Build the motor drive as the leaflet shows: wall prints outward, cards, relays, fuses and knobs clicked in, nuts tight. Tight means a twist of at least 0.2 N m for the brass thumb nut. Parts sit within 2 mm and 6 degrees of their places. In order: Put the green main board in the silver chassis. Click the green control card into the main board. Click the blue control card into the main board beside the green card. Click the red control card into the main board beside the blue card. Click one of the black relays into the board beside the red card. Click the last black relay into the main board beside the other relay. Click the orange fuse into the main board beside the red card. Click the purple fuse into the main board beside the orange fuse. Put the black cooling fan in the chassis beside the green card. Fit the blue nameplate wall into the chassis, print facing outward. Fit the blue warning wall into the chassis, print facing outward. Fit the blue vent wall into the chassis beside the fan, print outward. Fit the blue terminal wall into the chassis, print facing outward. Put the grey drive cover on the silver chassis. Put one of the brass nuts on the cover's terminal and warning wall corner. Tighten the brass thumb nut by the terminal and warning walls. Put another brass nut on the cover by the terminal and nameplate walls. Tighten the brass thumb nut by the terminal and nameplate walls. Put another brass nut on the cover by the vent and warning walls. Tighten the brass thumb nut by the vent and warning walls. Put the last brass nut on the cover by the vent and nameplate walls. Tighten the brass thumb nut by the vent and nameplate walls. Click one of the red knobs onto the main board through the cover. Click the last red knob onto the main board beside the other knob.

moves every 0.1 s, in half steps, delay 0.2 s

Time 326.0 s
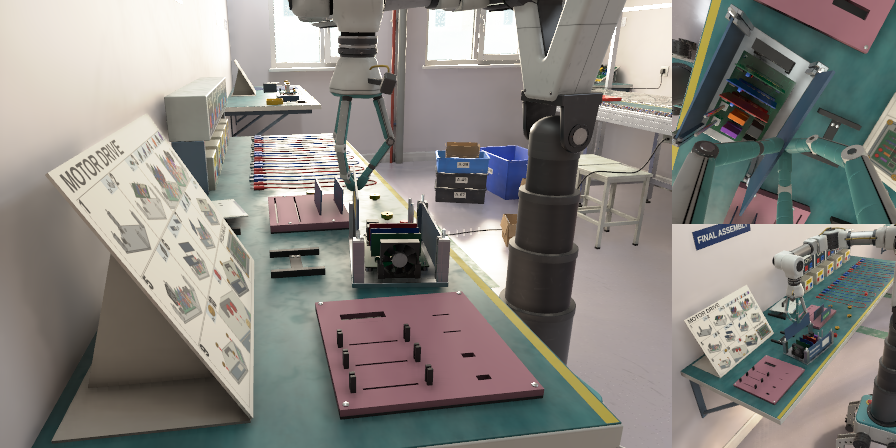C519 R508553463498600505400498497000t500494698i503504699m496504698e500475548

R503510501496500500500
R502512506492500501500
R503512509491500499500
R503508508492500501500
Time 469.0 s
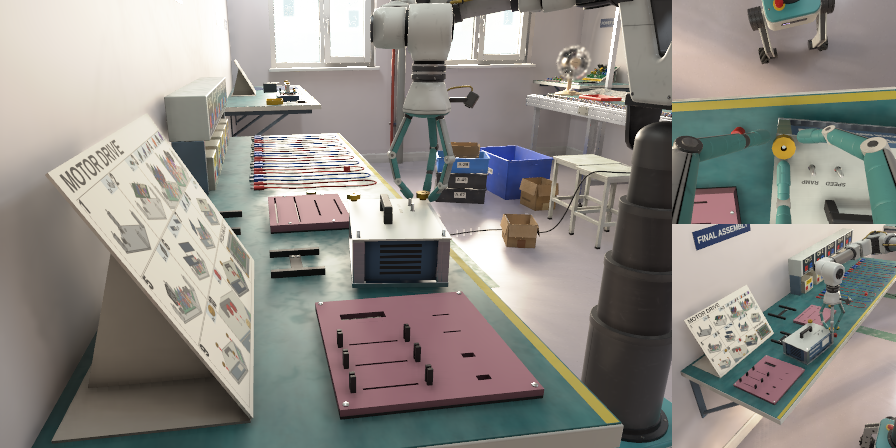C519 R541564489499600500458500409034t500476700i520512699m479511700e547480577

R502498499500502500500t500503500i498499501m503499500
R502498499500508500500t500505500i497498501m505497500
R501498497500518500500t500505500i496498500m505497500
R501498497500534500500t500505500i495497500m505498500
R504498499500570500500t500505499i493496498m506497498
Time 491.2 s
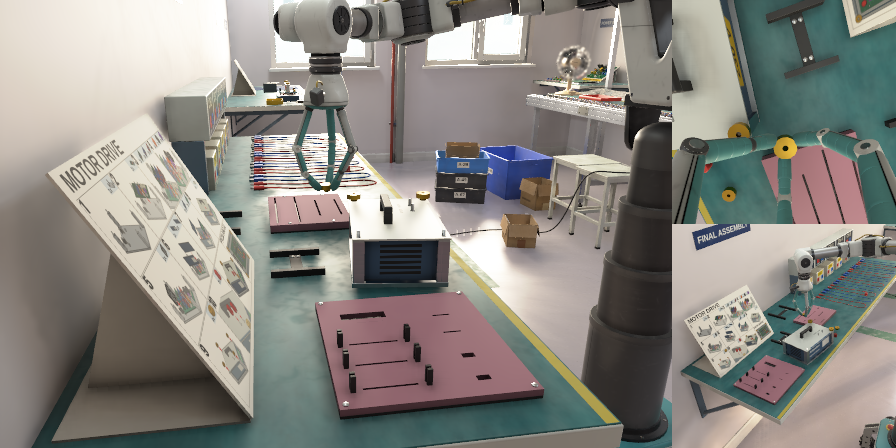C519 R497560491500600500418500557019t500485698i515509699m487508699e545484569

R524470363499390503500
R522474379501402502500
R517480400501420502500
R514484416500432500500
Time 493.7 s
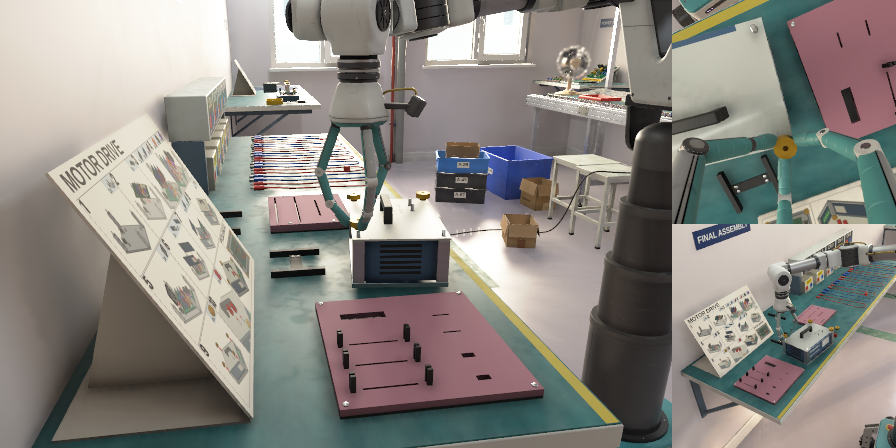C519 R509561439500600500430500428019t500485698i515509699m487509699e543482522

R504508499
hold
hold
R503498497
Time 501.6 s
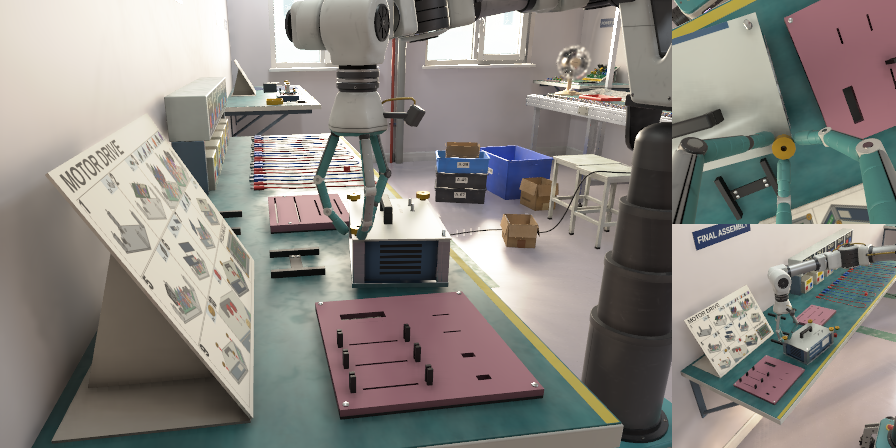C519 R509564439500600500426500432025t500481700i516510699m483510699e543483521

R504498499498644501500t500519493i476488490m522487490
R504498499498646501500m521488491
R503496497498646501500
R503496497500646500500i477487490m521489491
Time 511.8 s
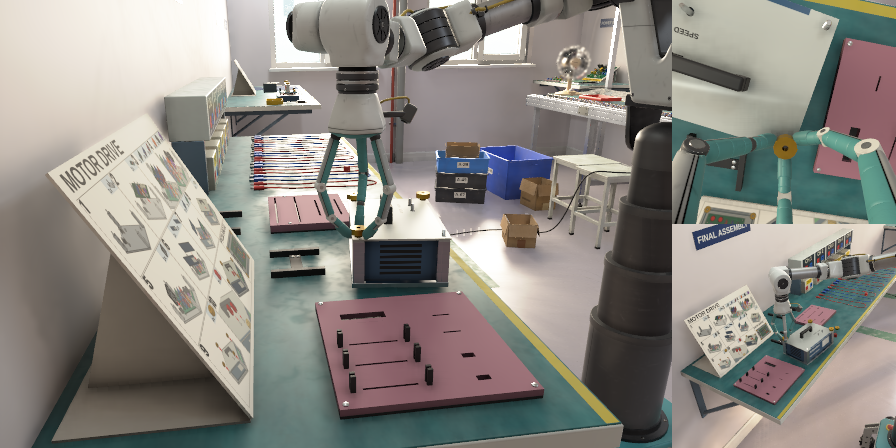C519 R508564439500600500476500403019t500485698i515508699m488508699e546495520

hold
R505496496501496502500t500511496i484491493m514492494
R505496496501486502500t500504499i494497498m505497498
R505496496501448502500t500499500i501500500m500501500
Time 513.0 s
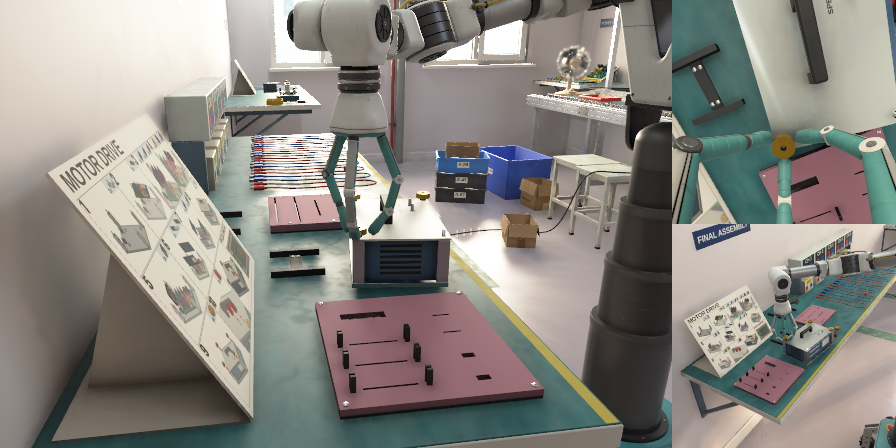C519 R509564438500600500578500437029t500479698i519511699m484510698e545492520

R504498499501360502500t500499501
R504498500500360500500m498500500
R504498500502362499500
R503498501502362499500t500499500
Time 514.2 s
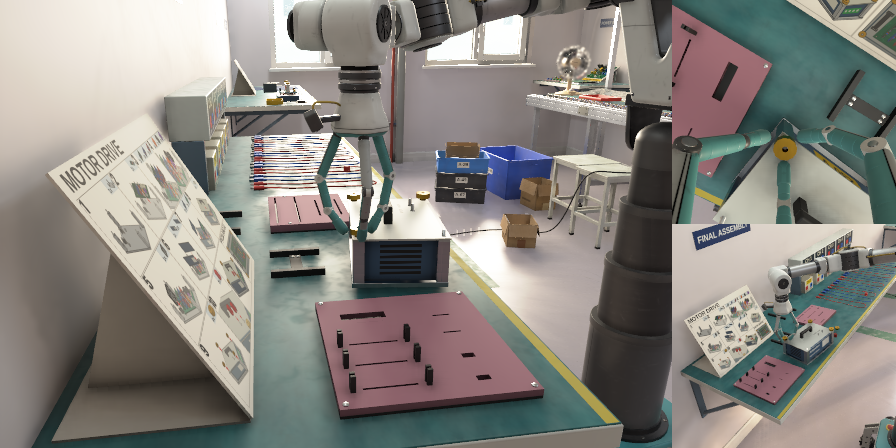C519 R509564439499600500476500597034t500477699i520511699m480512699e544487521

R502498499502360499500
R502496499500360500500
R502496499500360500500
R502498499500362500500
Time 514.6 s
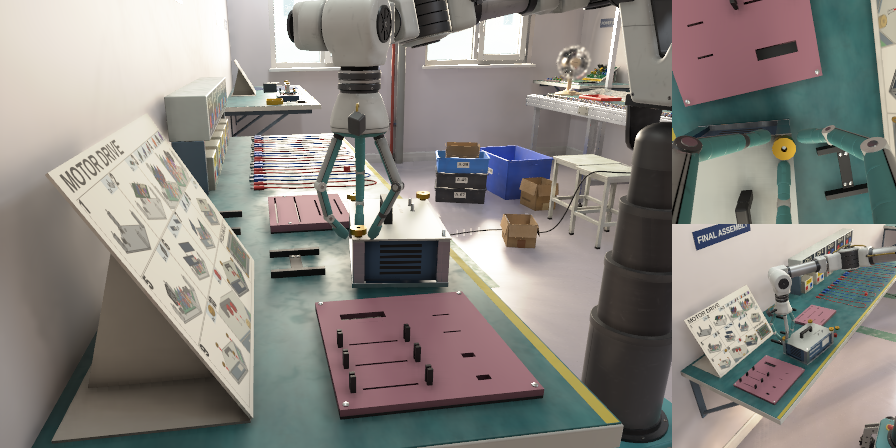C519 R509564439500600500412499548034t500477699i520512699m480512699e543485521

R501498497500362500500
R503498497502362499500
R504498499503368501500
R504498499501406502500
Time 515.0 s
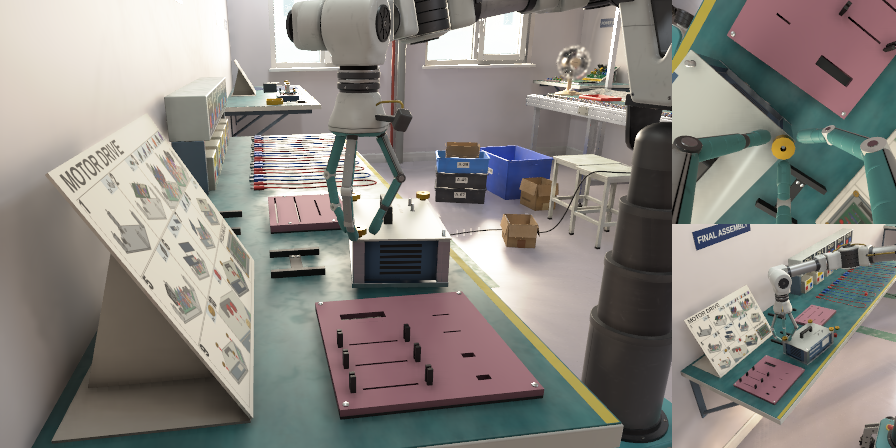C519 R509564439500600500406500467034t500477699i520512699m480512699e543484521

hold
R502498499500484500500
hold
hold
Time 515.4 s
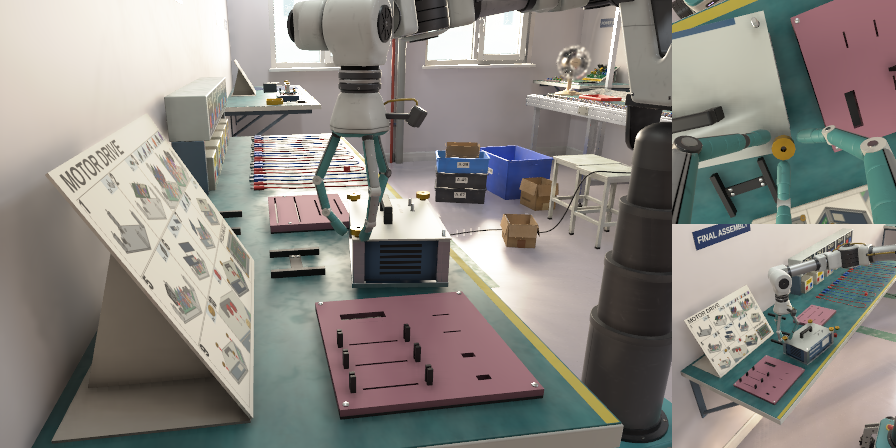C519 R509564439499600500434499425034t500477699i520512699m480512699e543483521

hold
R502496499500504500500t500502500i498499500m502499500
R502498499500508500500t500504500i497498500m504498500
R502498499500518500500
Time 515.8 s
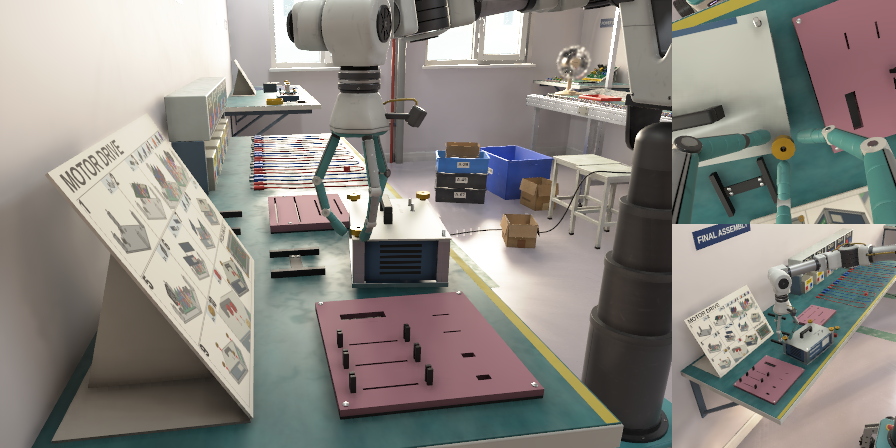C519 R509564439499600500434500425034t500477699i520511699m480512699e543483521

R502498499500534500500t500504500i497498500m504498500
R502498499500570500500t500504500i497498500m503498500
R502498499500608500500i497498500
R504498499500634500500t500504499i495498499m505497498e504514499
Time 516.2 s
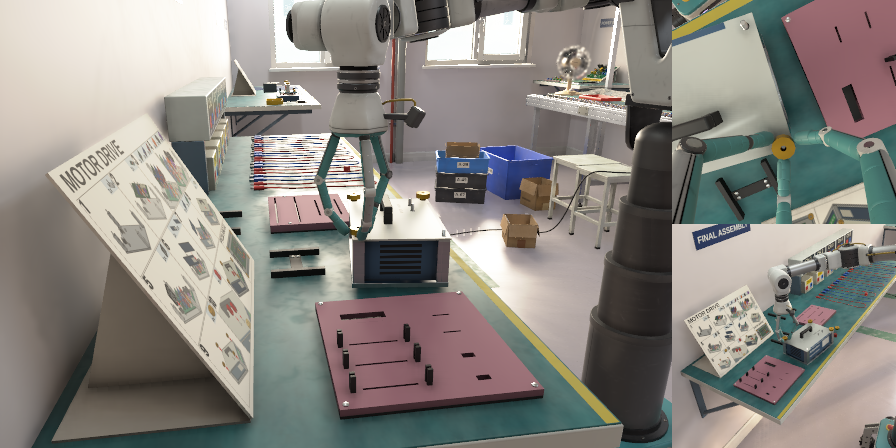C519 R508564439500600500424500435025t500481699i517509699m484509699e543483521

R504498499500644500500t500509497i489495496m511494496
R504498499500646500500t500513495i484492494m516491494
R504498499500646500500t500514495i483491493m517491493
R503496497500646500500t500514495i483490493m518490493
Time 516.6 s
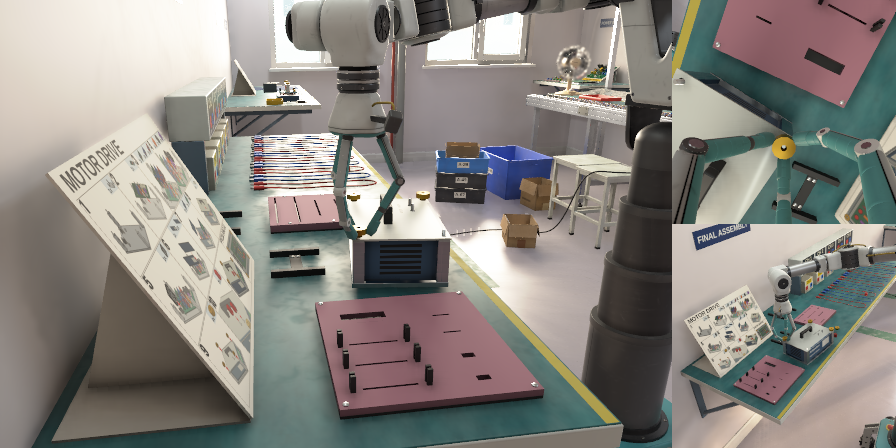C519 R509564439500600501400500506020t500483699i515508699m487508699e543484521

R501496497501646502500t500515494i480488491m520489491
R501496497501648502500t500516494i479487491m521488491
R501496497499648503500
R501496497499648503500m522489491
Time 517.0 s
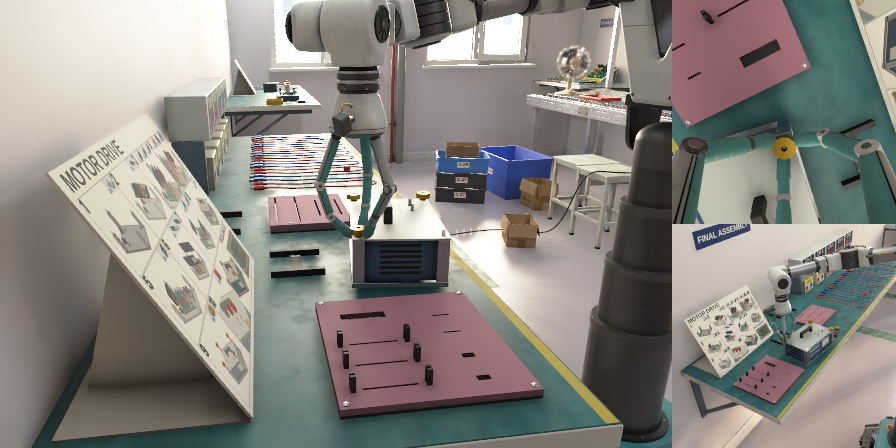C519 R509564439500600501441500580019t500484698i514508698m487507699e543485521

R502496499498646501500
R502496499500646500500
R500496500500648500500e504514499
R501496497500648500500
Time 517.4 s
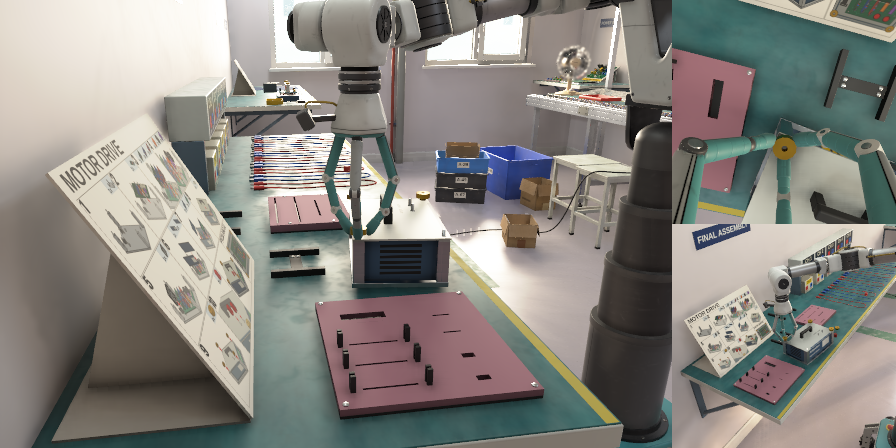C519 R509564439500600500524500597019t500484698i514508698m487507699e544487521

R502496499500648500500
R502496499501646502500
R502496499501646502500
R502496499501646502500
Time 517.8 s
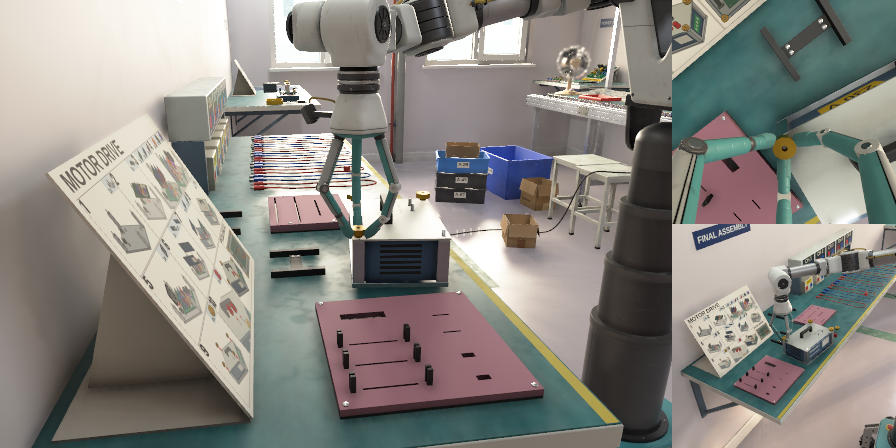C519 R509564439500600500590500543019t500484698i514508698m487507699e544489521

R502496499500648500500t500515495i479486490
R502496499500648500500
R502496499500648500500
R503496501500646500500e507518495
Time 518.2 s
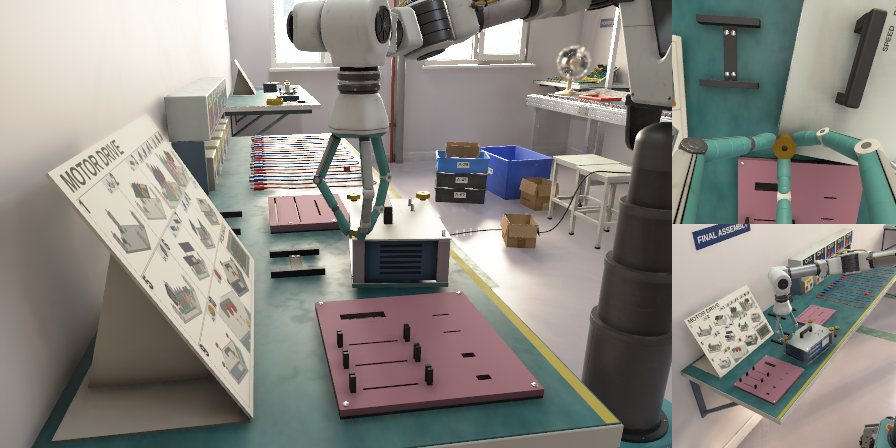C519 R509564439500600500591500458019t500484698i515508698m488507698e545490521

R503496501500646500500
R504496500500646500500
R504496499500640500500
R504496499500598500500
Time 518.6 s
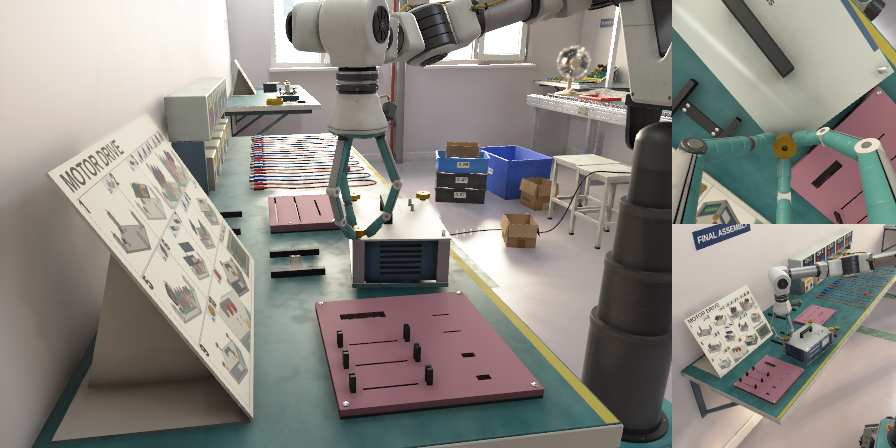C519 R508564439500600500526500403019t500484698i515508698m488508698e546493520

R504496499500552500500
hold
hold
Ri477488490
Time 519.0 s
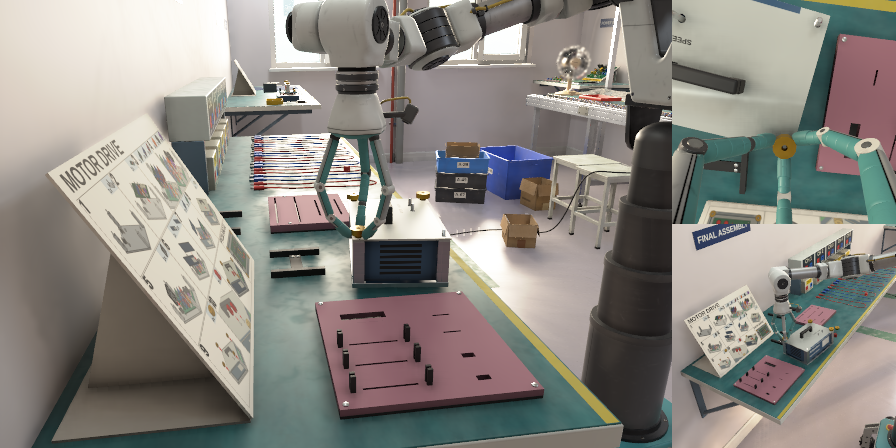C519 R508565439500600500473500404019t500484698i515508698m488507698e546495520

Rt500511496i483491493m516492493
R506496498501496502500t500504499i494497498m505497498
R506496498501486502500t500499500i501500500m500501500
R506496498501450502500t500499500i502500500m499501500
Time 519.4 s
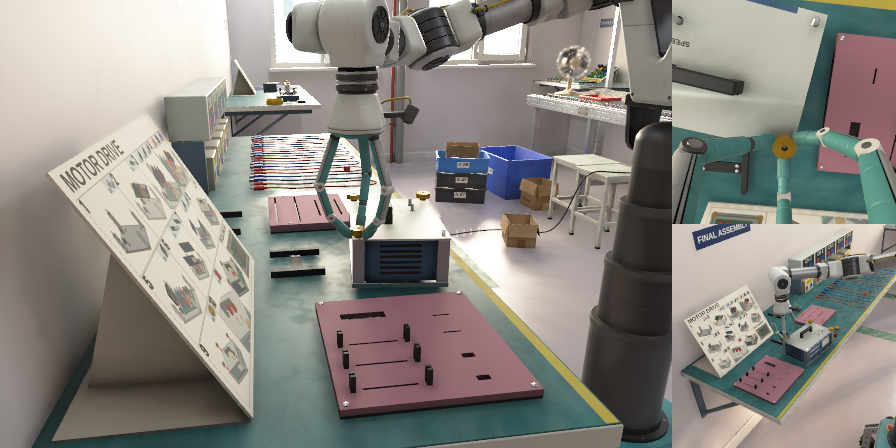C519 R508565439500600500472500404019t500483698i515508698m488507698e546495520

R504496499500408500500t500498500i502500500m499501500
R503496497502378499500t500498500i502501500
R503498497502366499500t500497500i503502500m499502500
R504498499502362499500
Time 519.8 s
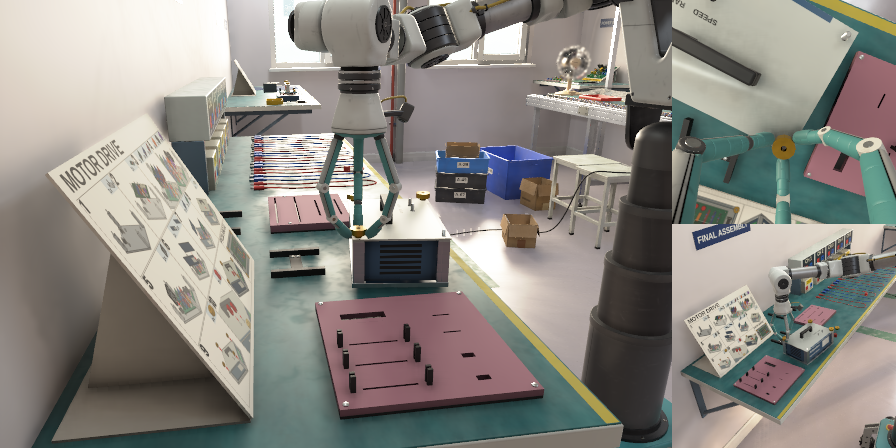C519 R509564439500600500507500400024t500481698i517508699m484508699e546494520

R502498499500360500500m497502500
R503498501500360500500m497502500
R503498501500362500500t500499501i501501501m497502501
R504498500500362500500t500498501m497501501
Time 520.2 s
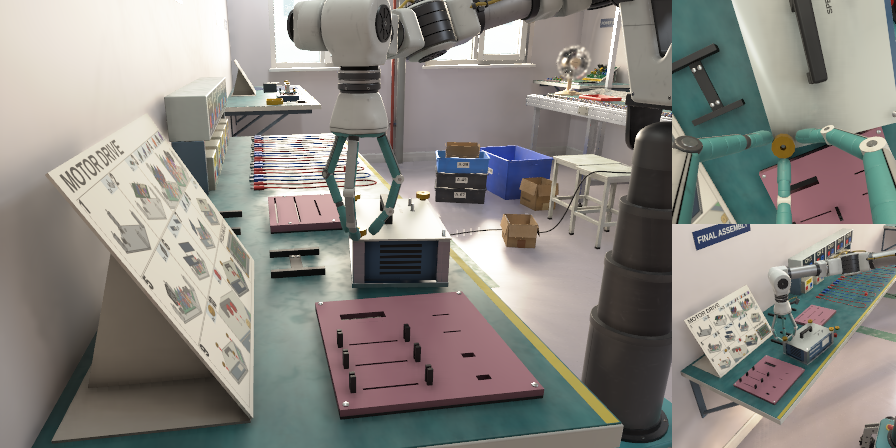C519 R509564438500600500578500437030t500479698i520510699m483510699e545491520

R502498499500362500500t500498501i501501501m498501500
R502498499500360500500i500501500
R502498499500360500500t500499500i500501500
R504498499501360502500
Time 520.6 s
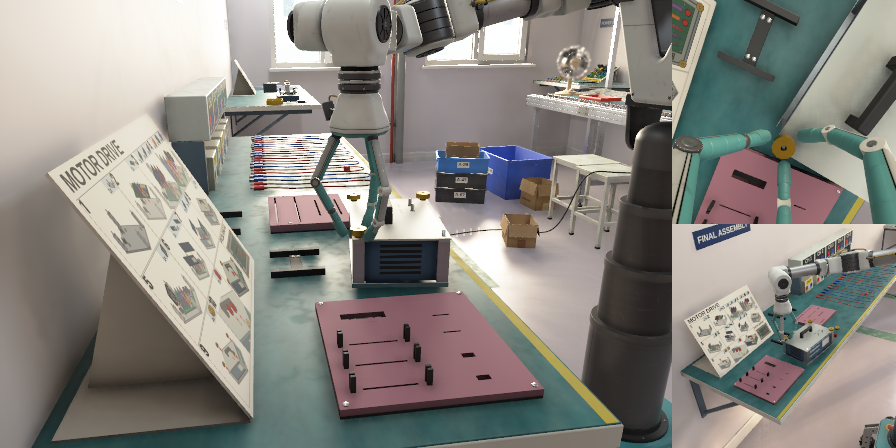C519 R509564439500600500599500515034t500477699i521511700m480512699e544489521

R504498500501362502500e498498501
R503496501500362500500
R502496499502362499500
R502496499502362499500
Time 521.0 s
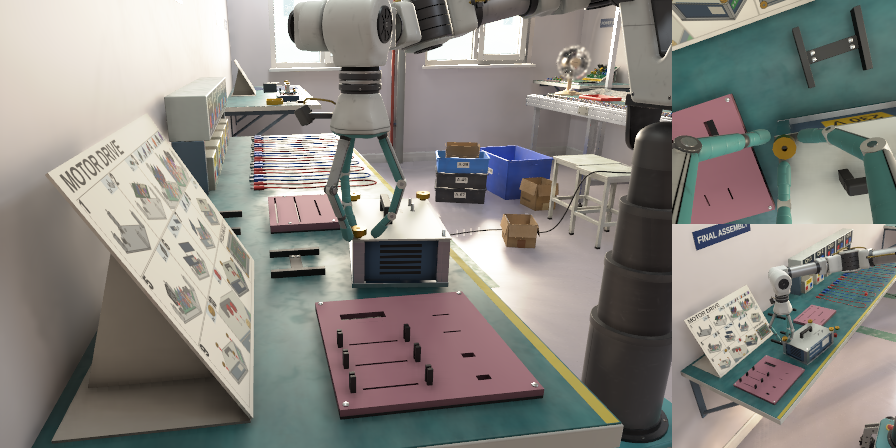C519 R509564439499600500556500583035t500476699i521512700m479512699e544488521

R504498499500360500500
R502498499500360500500
R502498499500360500500
R502498499500362500500
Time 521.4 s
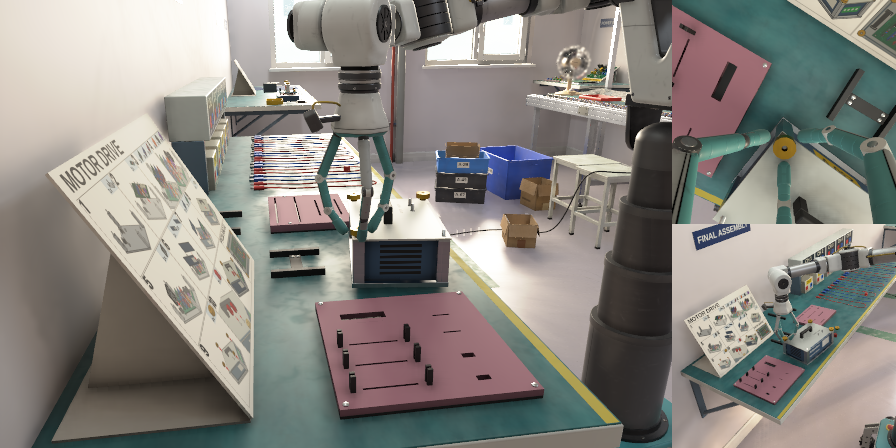C519 R509564439500600500476500597035t500476699i521512700m479512699e544486521

R502498499500362500500
R502498499500362500500
R502498499500360500500
R503498497502360499500
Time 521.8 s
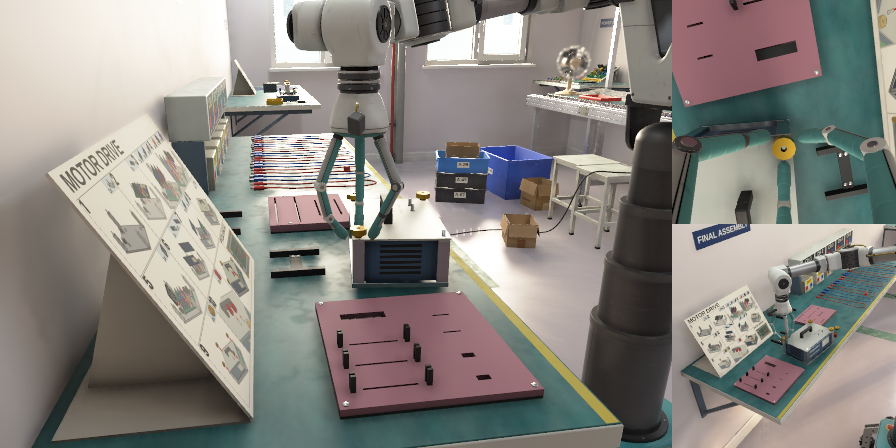C519 R509564439500600500412500548035t500476699i521512700m479512699e543485521

R502498499502362499500
R504498499502362499500
R502496499500368500500
R502496499500406500500
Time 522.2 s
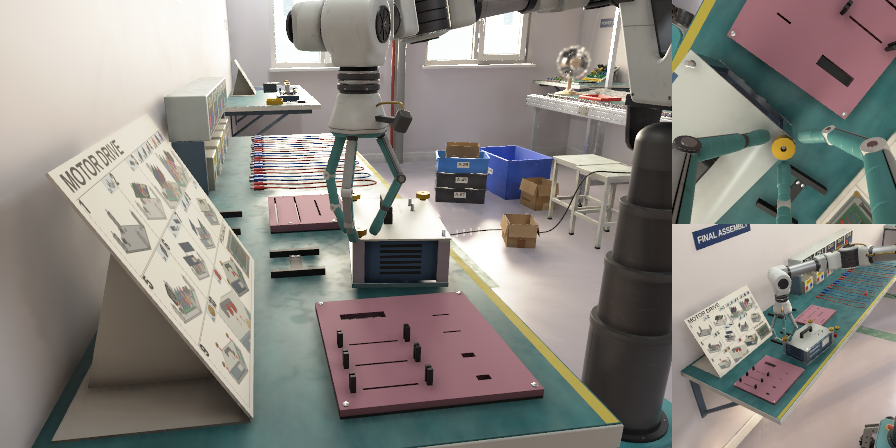C519 R509564439500600501405500467035t500476699i521512700m479512699e543483521

hold
R504498499500484500500
hold
hold
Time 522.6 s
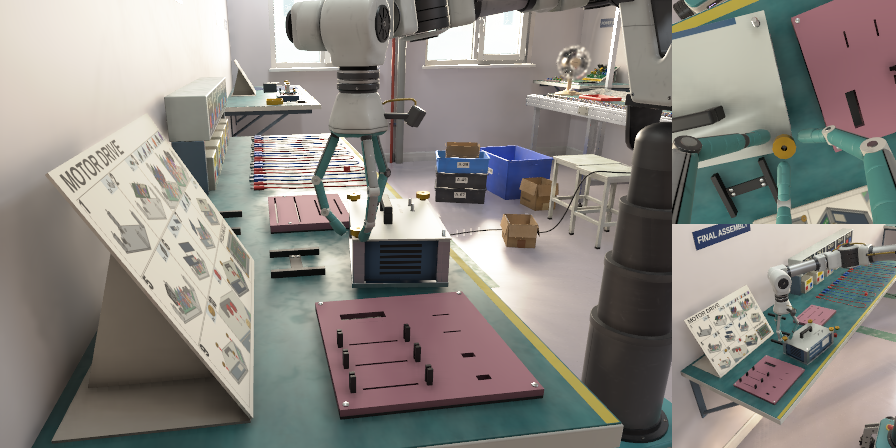C519 R509564439500600500433500425035t500476699i521512700m479512699e543482521

R501498497500504500500t500502500i498498500m502499500
R501500497500508500500t500504500i496497500m504498500
R503500497500518500500t500504500i496497500
R504498499501534502500t500504500i495498500m504498500
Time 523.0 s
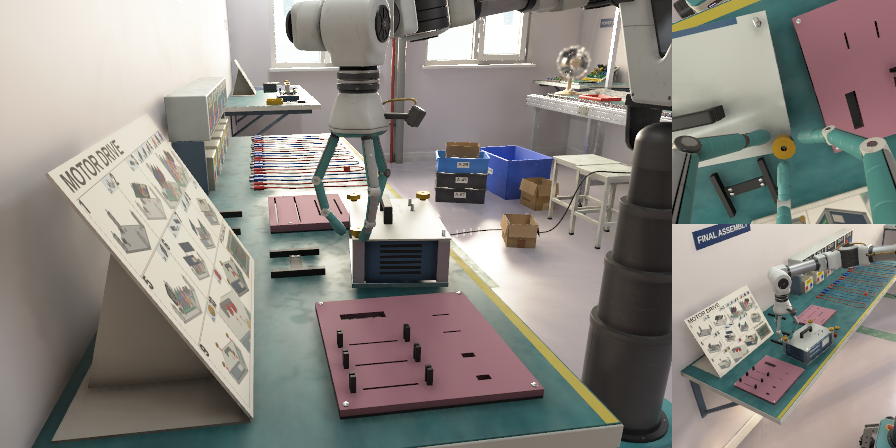C519 R509564439500600500433500426033t500477699i520511700m480512699e543482521

R502498499501570502500t500504500i496498500m503498500
R502498499500608500500t500502500i497498499e503510501
R502498499498632501500t500508497i489494496m510494496
R504498499498644501500t500516495i480490492m518489493
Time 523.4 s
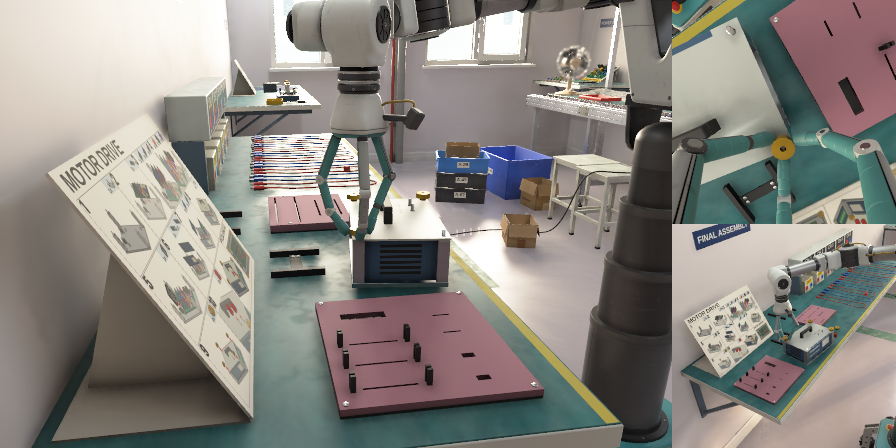C519 R509564439500600501416500446023t500481700i515508700m484509699e543483521

R503498501500646500500t500519493i476489490m522486490
R503496501500646500500t500512496i484495494m514490494
R503496501500646500500m514489494
R504496500500648500500i482495494m515488494
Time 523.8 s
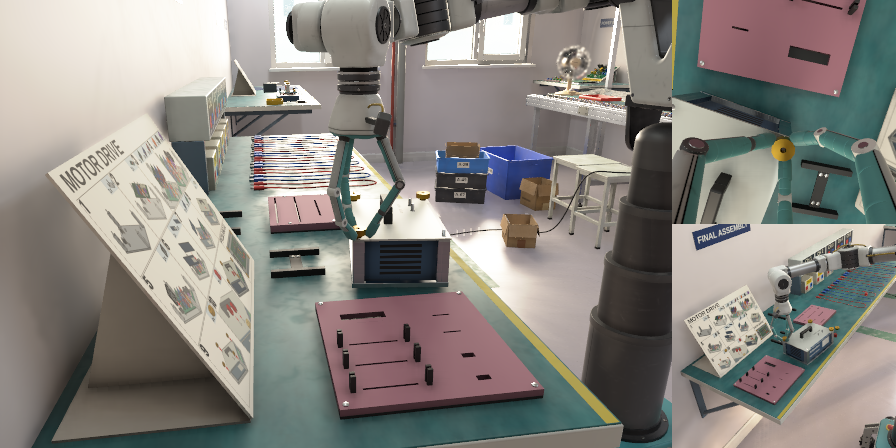C519 R509565439500600500404500528019t500484698i514506699m487509698e543484521

R504496500500648500500t500510497i483495494m514489494e504514500
R504496499500648500500i483496494
R504496499500646500500t500513496i480494493m516487493
R506496498501646502500t500511497i483496494m514488494
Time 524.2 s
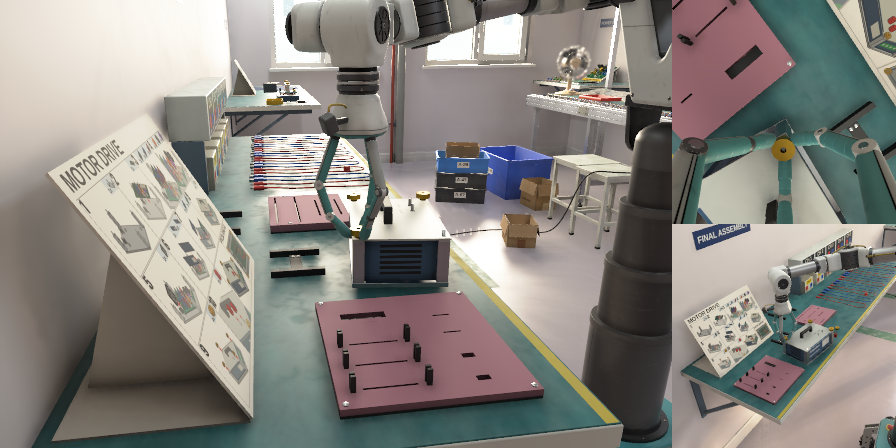C519 R509565439500600500460500592019t500484698i514506699m486509699e543485521

R506496498501646502500
R506496498501642502500i483496494
R506496498498620501500t500512496i480494493m517487493
R505496496498592501500t500514495i478493492m519486492
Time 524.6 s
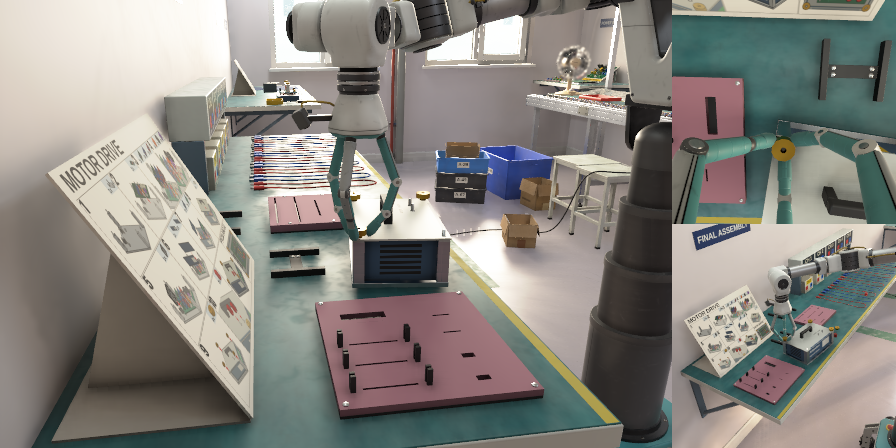C519 R509565439500600501545500590019t500484699i513507699m486509699e544487521

R505496496500572500500t500516494i475492490m521484490
R505496496500564500500
R505496496500564500500
R505496496500564500500
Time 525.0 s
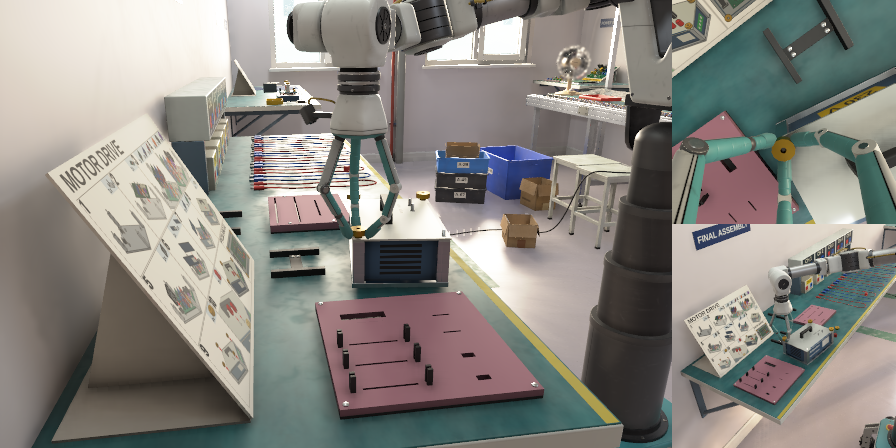C519 R509565439500600500585500552019t500484698i513507699m486509699e544488521

R505496496500562500500
R504496494498562501500
R504496494498562501500
R502496495498562501500e503512497
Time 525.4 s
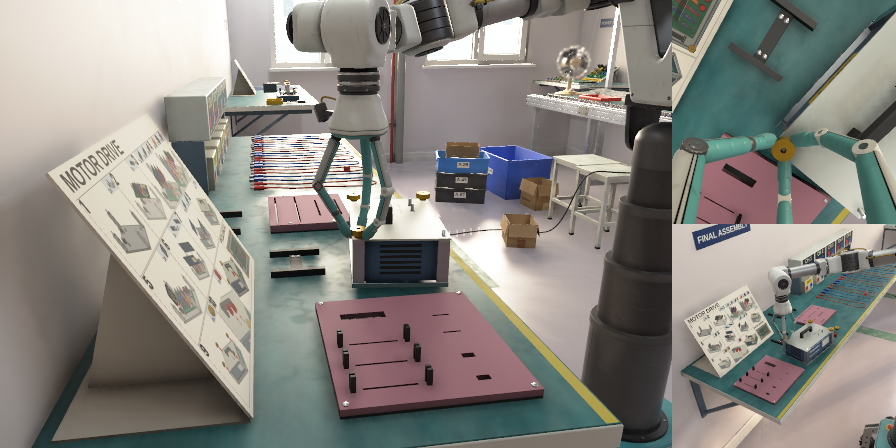C519 R509565439500600501599500516019t500484698i513507699m486509699e544489521

R502496495500562500500i475493490
R502496495500562500500
R502496495500562500500
R502496495501560502500i474494490
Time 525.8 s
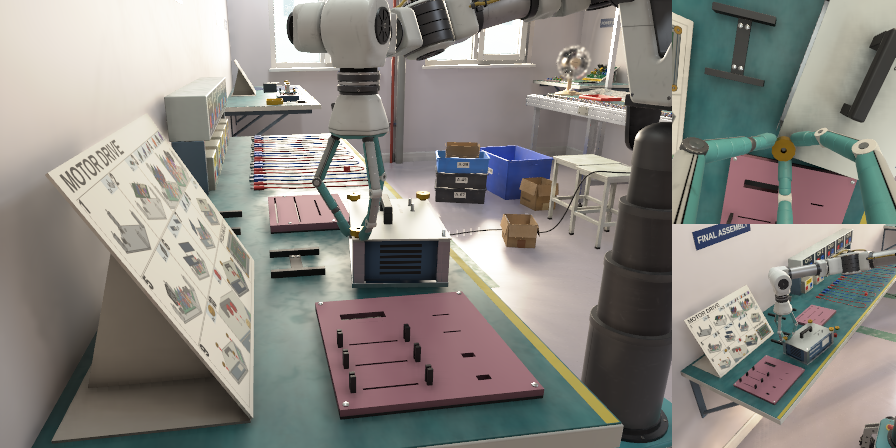C519 R509565439500600500598500479019t500484698i513507699m486509698e545490521

R502496495501550502500
R502496495498536501500
R502496495498526501500
R502498499500496500500i473495490m520483490
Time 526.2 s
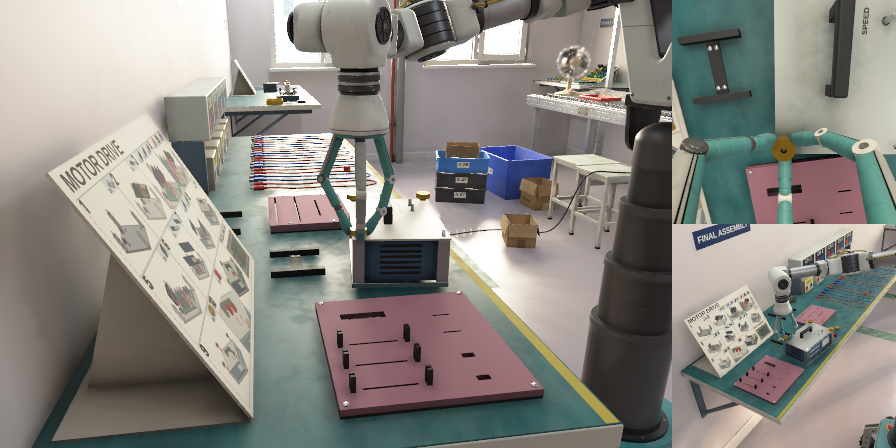C519 R509565439500600501586501448019t500484698i513507699m487509698e545491520

hold
hold
hold
hold
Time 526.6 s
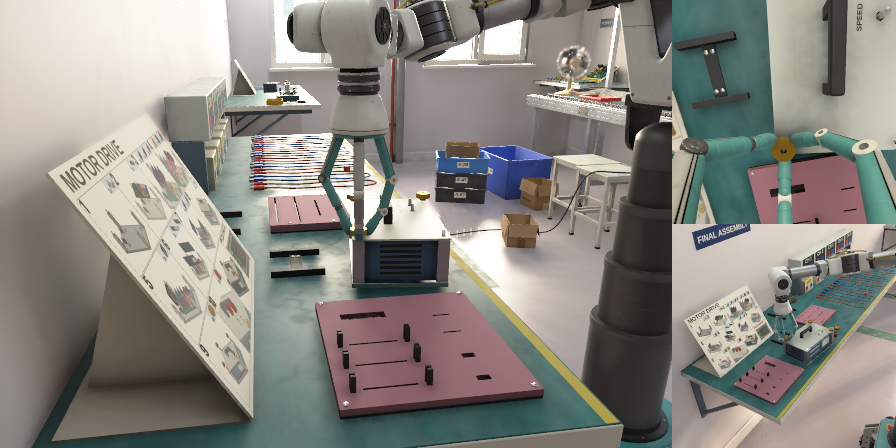C519 R509565439500600501585500447019t500484698i513507699m486509698e545491520

R502496495500508500500
R502496493498516501500
R502496493499522503500
R502496495499524503500t500515495i473495490m521483490
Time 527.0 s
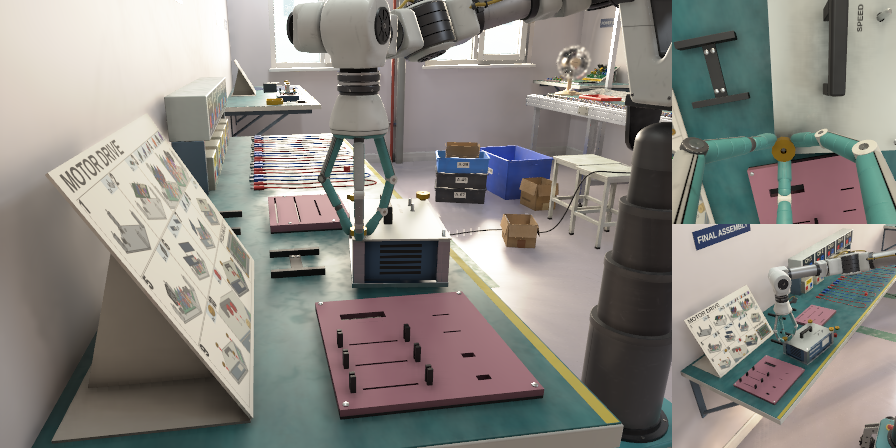C519 R509565439500600501584500446019t500485698i513508699m486509698e545491520

R502496495499526503500
R500496496500526500500
R500496496500526500500i472498490m520481490
R500496496500524500500
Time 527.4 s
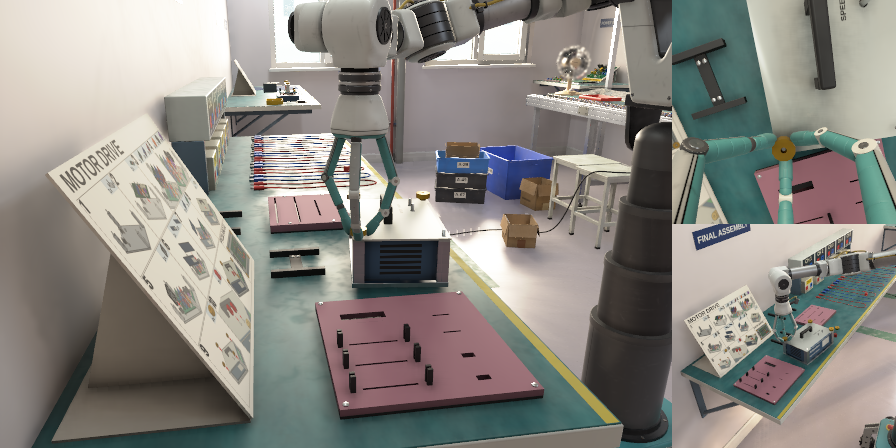C519 R509565439500600500576501435019t500484698i514506699m487510698e545492520

R502496495498520501500t500514495i470499489m519479489
R502496495498514501500
R502496495498510501500i469501489m518477489
R504498499500500500500i469502489m517477490
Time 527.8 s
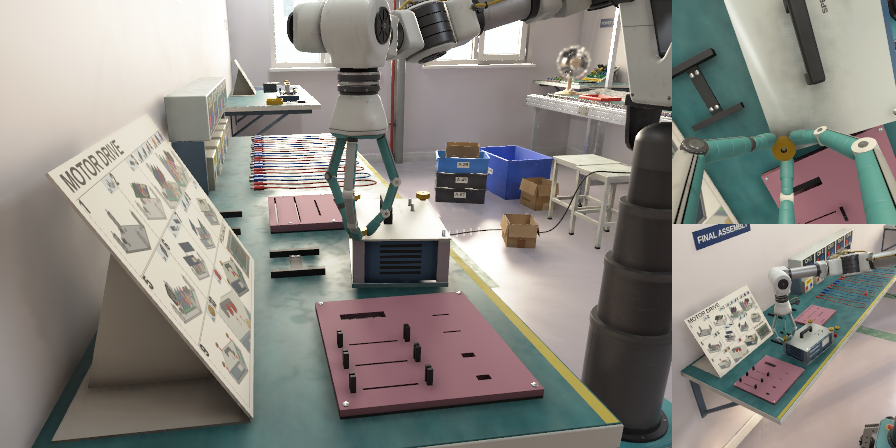C519 R509565439500600500567500426019t500484698i515505699m488511698e545492520

hold
hold
Rt500517495i480491492m516479491
Ri498481497m515481491
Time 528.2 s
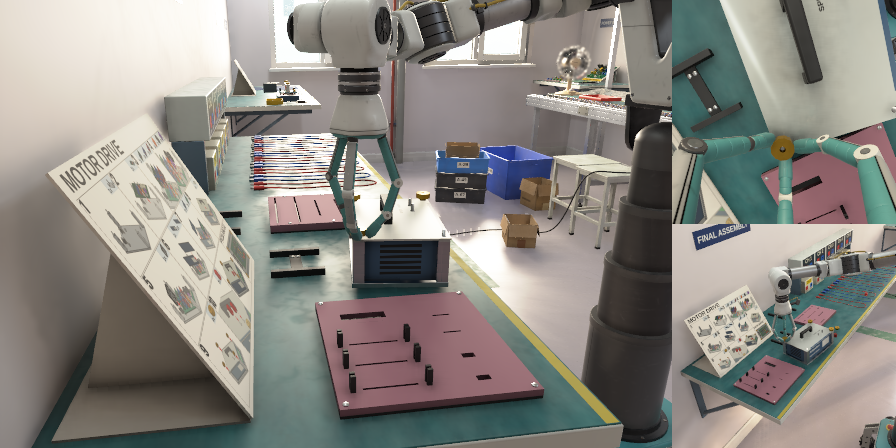C519 R509565439500600500567500425018t500483698i500515696m488508698e545492520

Rt500515495i499486498m514486493
R501490502t500507498i500495499m506494497
R501478504t500501500i500502500m500501500
R501468504t500499500i501502500m499501500
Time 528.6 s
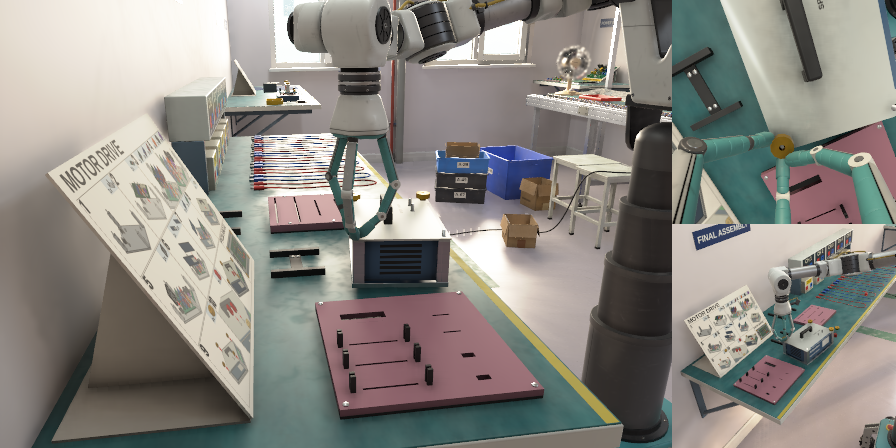C519 R509565438500600500567500425018t500482699i492512693m487506698e545492520

R503462503i502501500m499501500
R504474500t500497500i504501501m499502500
Rt500494500i518502504m495504500
Rt500495500i521500505m494504500
